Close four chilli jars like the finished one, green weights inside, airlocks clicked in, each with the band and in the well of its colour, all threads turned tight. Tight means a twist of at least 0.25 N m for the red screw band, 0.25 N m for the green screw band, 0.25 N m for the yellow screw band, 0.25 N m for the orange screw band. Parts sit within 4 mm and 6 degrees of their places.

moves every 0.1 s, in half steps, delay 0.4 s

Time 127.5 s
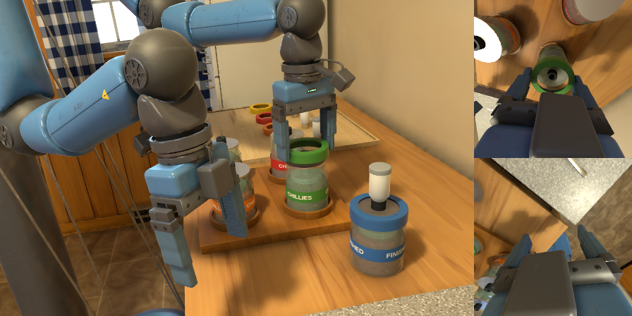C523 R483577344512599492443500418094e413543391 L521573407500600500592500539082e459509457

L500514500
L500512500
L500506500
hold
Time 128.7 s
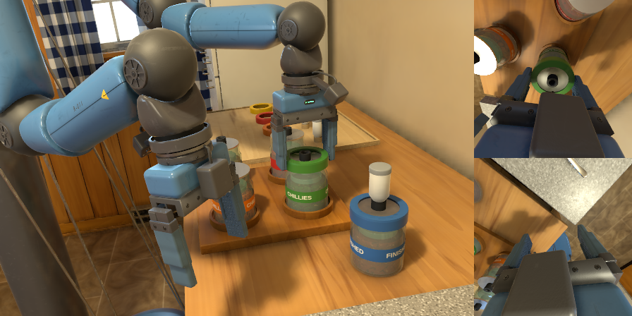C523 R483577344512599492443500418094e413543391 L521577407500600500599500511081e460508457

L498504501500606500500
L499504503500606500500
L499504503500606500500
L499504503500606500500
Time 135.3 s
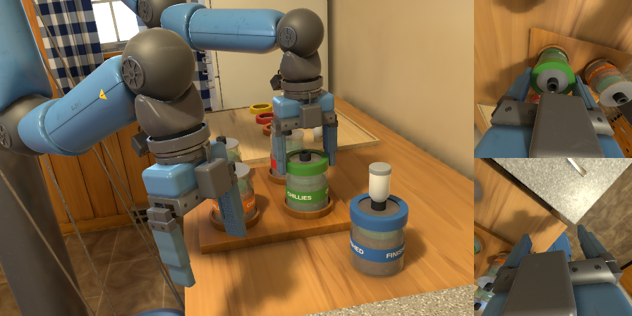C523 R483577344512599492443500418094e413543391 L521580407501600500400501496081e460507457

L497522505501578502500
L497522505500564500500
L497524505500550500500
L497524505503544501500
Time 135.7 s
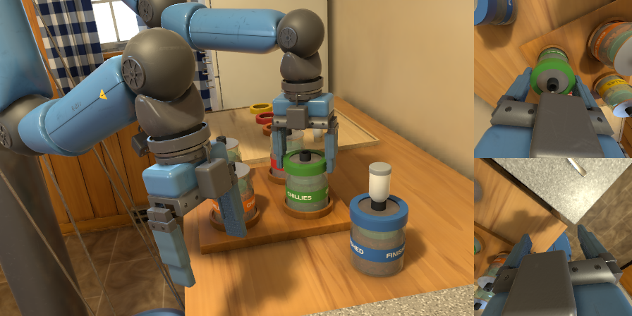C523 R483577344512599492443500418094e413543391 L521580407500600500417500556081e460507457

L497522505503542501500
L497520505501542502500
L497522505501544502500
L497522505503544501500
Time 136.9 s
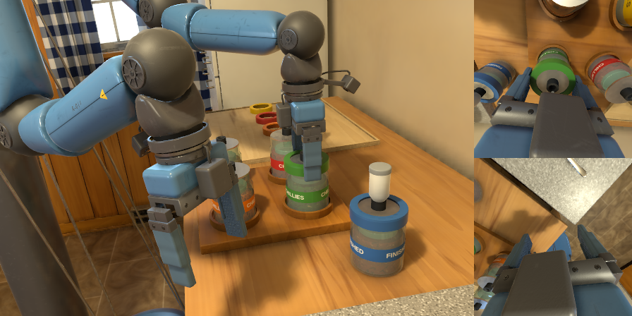C523 R483577344512599492443500418094e413543391 L521581407501600499493501600080e460507457

hold
hold
hold
hold
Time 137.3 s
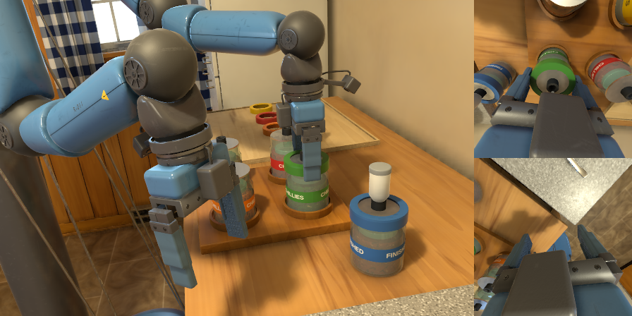C523 R484577343512599492443500418094e413543391 L521581407500600500494500600080e460508457

L500496500
L500476500
L499454504500496500500
L498440528500474500500
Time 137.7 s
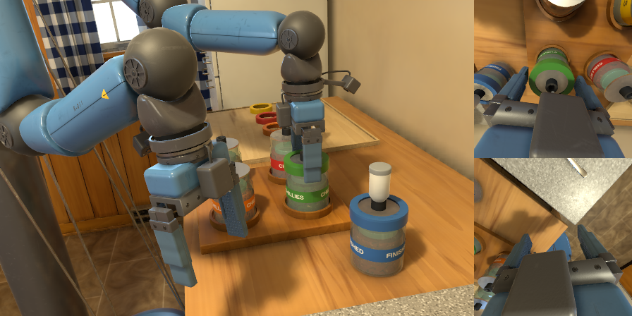C523 R483577344512599492443500418094e413543391 L521581408500600500494500600094e460508457

L497440556500448500500
L496460573500434500500
L498486578500428500500
L498506580501426502500
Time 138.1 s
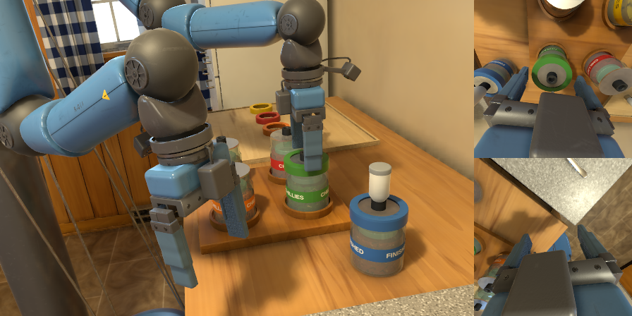C523 R483577343512599492443500418094e413543391 L521572410500600500486500599094e458511459

L497514581501424502500
L497518581500426500500
L496518579502426499500
L496516579503426501500
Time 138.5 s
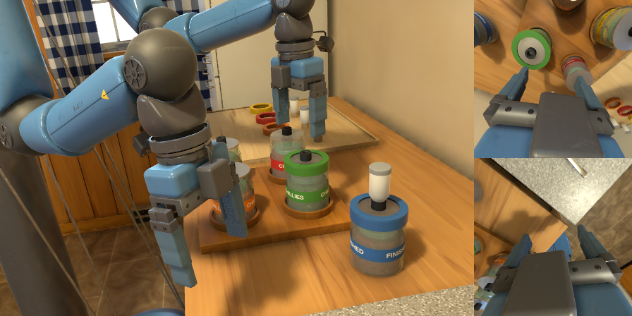C523 R483577344512599492443500418094e413543391 L521567427500600500437500578094e454520470

L498516580501426502500
L498516580500426500500
L498516578502426499500
L498516578502426499500
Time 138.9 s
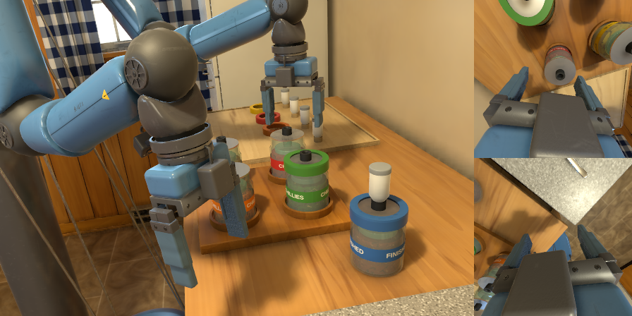C523 R483577343512599492443500418094e413543391 L520571447500600500403500523094e450527479

L496516579500426500500
L496516579500426500500
L498516578502426499500
L498516578502426499500
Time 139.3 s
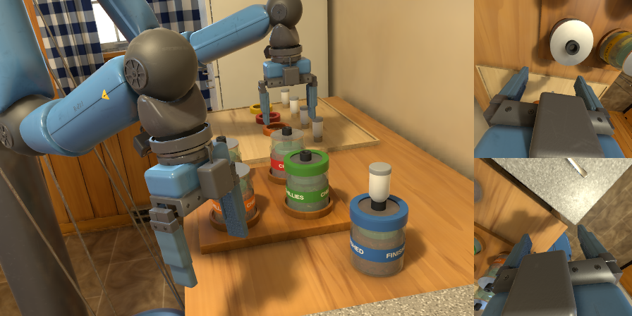C523 R483577343512599492443500418094e413543391 L520575465500600501406500466094e446531488

L498516578500426500500
L496516579500426500500
L498514578502426499500
L498516578502426499500
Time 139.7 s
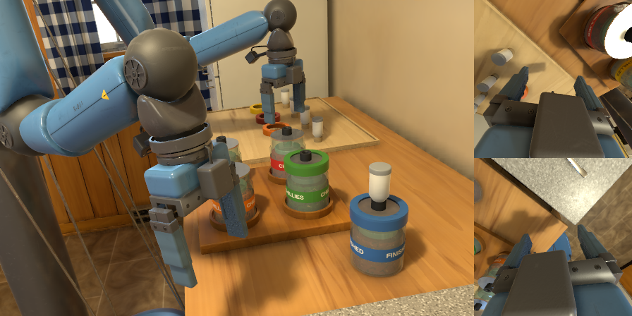C523 R483577344512599492443500418094e413543391 L519578482500600501440500420094e442534495

L496516579500428500500
L496516579500428500500
L498518578502426499500
L497526577502428499500
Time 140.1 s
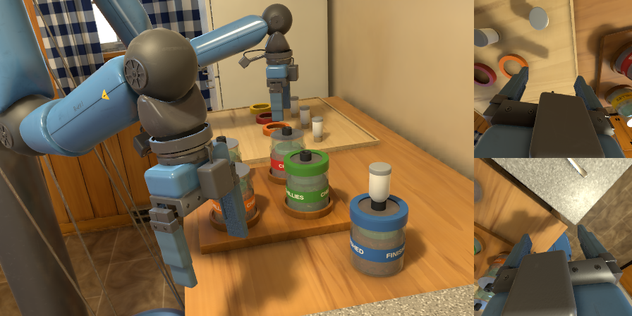C523 R483577343512599492443500418094e413543391 L519581498500600501486501401094e440535501

L497530570502434499500
L498532553500452500500
L500530532500470500500
L500518515502486499500
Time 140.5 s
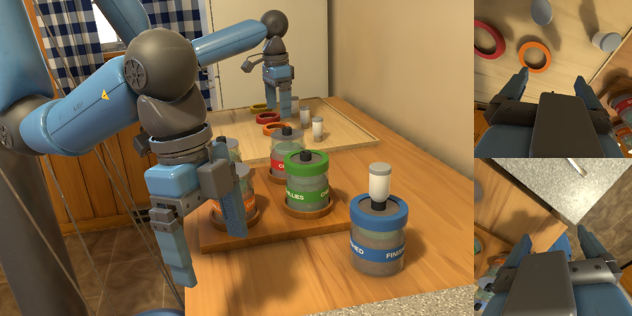C523 R483577344512599492443500418094e413543391 L518586515500600501541501409094e439536506

L499506504502496499500
hold
hold
L494518496499500498500
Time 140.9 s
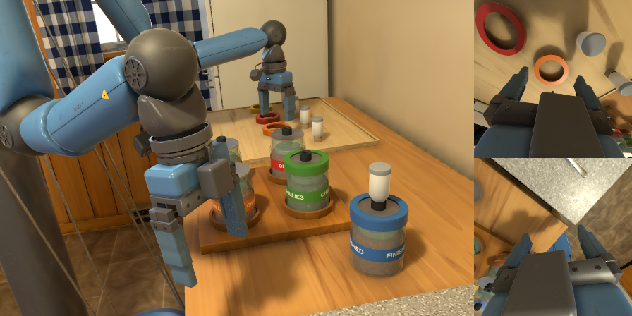C523 R483577344512599492443500418094e413543391 L518592524499600501564501423094e440535509

L489538493497498499500
L492544494
L497538499499500498478
L497522499
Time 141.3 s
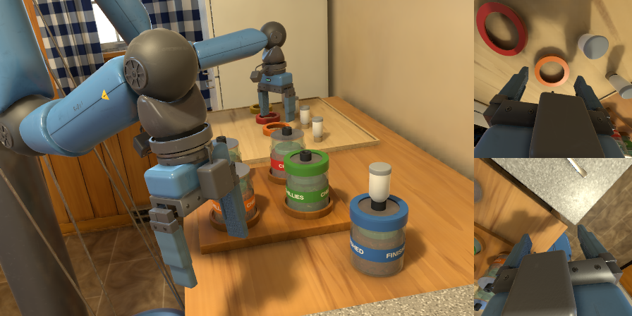C523 R483577343512599492443500418094e413543391 L517594523500600501564501423094e439536509

hold
L500500500
hold
hold
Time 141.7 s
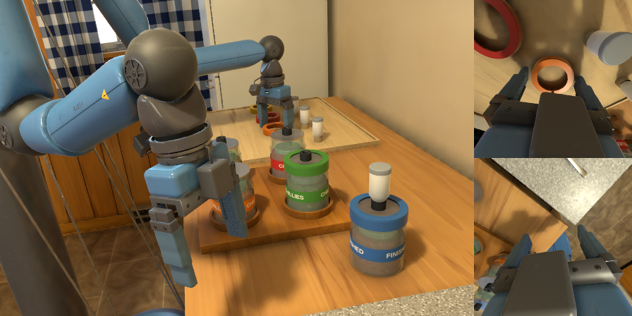C523 R483577344512599492443500418094e413543391 L516602523500600500565500424087e438536508

L499496498
L497476490500498500500
L493456479500494500500
L488442456500488500500
L484436432500482500500
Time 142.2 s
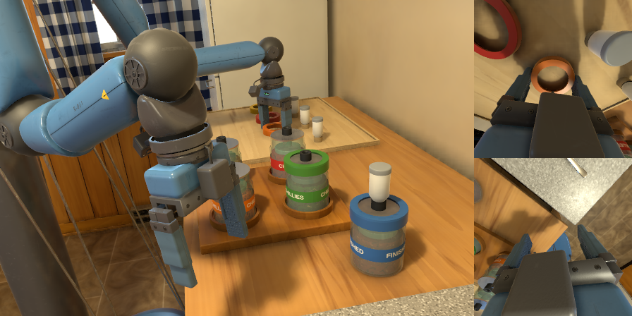C523 R483577343512599492443500418094e413543391 L516602523501600500565499424081e437536508

L478448412499478498500
L475460403499476498500
L476468400497476499500
L476470400497474497500
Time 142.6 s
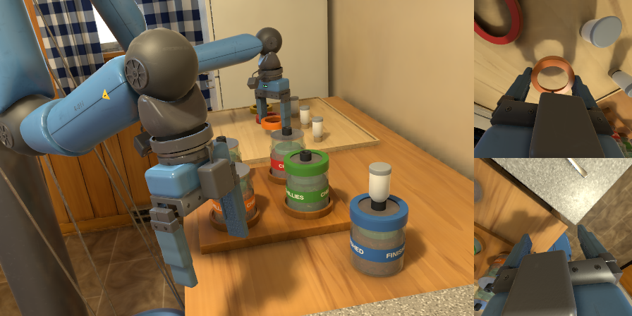C523 R483577344512599492443500418094e413543391 L514592515501600500570499428081e434538505

L476472399497474497500
L476470399497474499500
L476470400496474499500
L476470400495476497500
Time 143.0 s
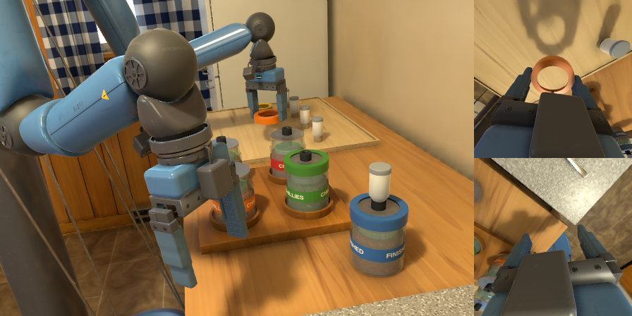C523 R483577343512599492443500418094e413543391 L508582491504600500583497445081e428540500

L476470399495476497500
L478470398495474497500
L476470400496474499500
L476470400494476500500
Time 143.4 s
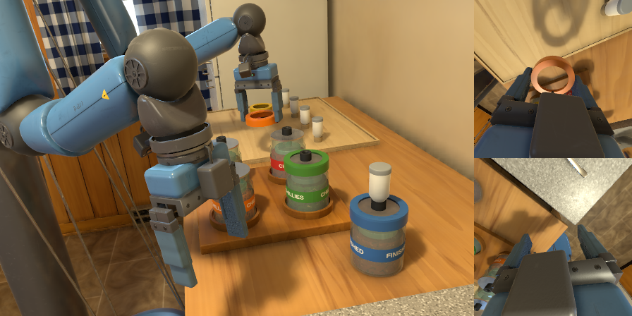C523 R483577344512599492443500418094e413543391 L504576472505600499592495460081e427540494

L476470399494474500500
L474470399494474500500
L476468399494476500500
L476470400494476500500
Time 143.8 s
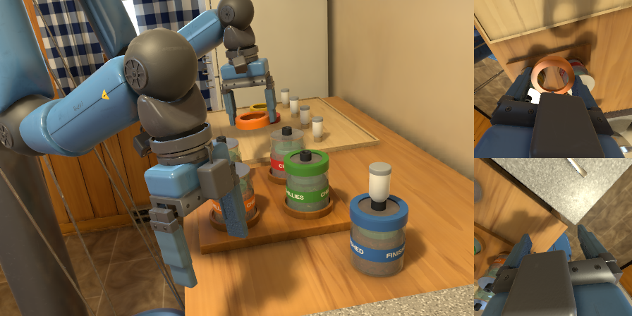C523 R483577344512599492443500418094e413543391 L498570449507600497597492479081e429538487

L476478400494474502500
L475488403496474506500
L477518415501478508500
L481548435507484510500
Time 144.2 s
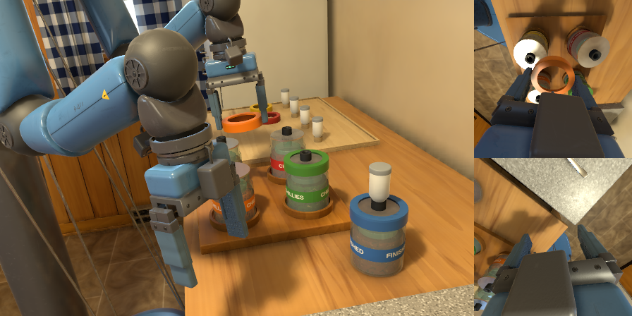C523 R483577343512599492443500418094e413543391 L493563426508600495600492498081e432535476

L488556462507490510500
L494546483506494506500
L497526497
L499508503
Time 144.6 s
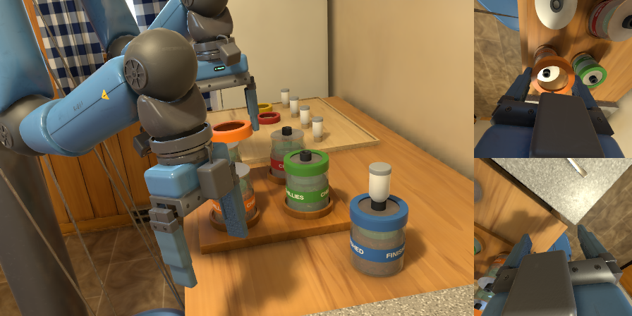C523 R483577343512599492443500418094e413543391 L487564406505600496599496516081e435529465

hold
hold
L504506501501500502500
L506514500
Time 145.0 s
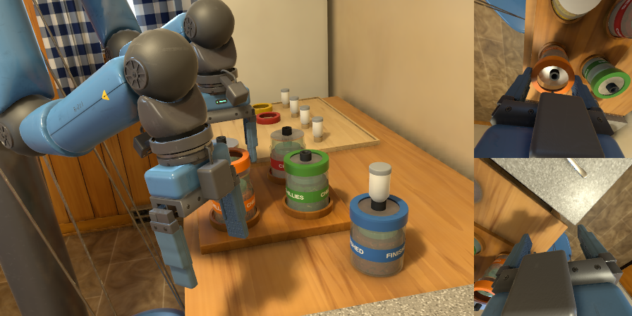C523 R483577343512599492443500418094e413543391 L486572402501600500598499520081e436528463

L504516501
L502514499
L500514500
L498512501
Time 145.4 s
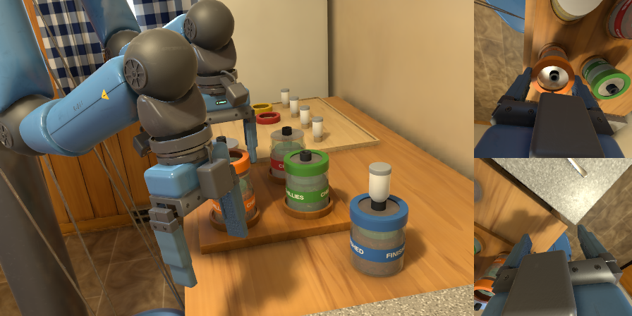C523 R483577343512599492443500418094e413543391 L487574403500600500598500520081e436528463

L501508502
hold
hold
hold
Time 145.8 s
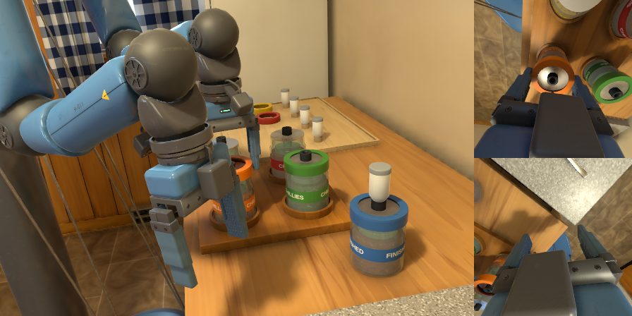C523 R483577343512599492443500418094e413543391 L487577403500600500598500520081e436528463

L501506502498528501500
L501506502498558501500
L501506502500582500500
L499506503500598500500
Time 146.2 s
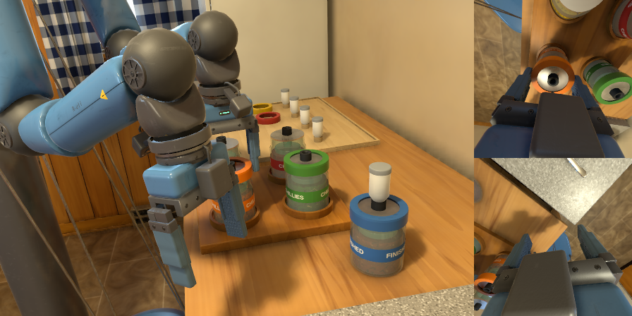C523 R483577343512599492443500418094e413543391 L487577402500600500598500520081e436528463

L499506503498604501500
L501506504501604502500
L501506504501606502500
L501506504500606500500
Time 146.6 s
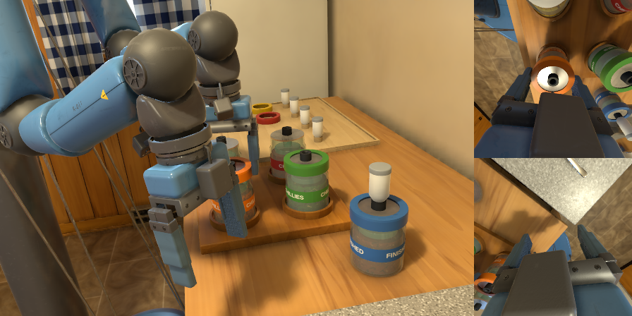C523 R483577343512599492443500418094e413543391 L487577402500600500596500472081e436528463

L501506504500606500500
L501506504500606500500
L501506504500606500500
L501506504500606500500
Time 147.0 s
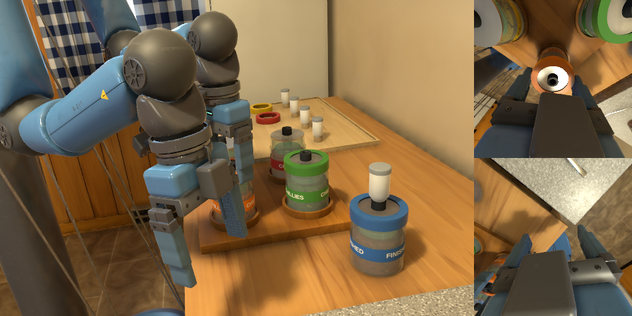C523 R483577343512599492443500418094e413543391 L487577403500600500547500412081e436528464

L503506503500606500500
L503506503500606500500
L503506503500606500500
L503506503500606500500
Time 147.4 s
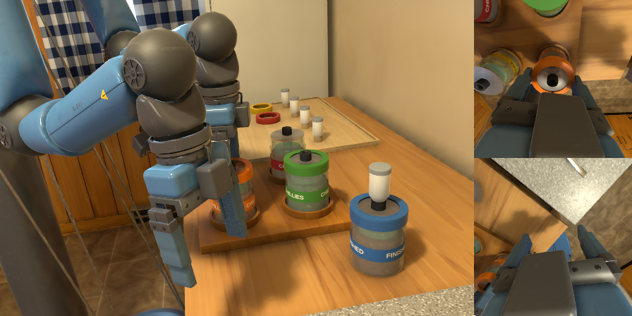C523 R483577343512599492443500418094e413543391 L486577403500600500468500405081e436528464

L503506503500606500500
L503506501500606500500
L503506501500606500500
L503506501500604500500
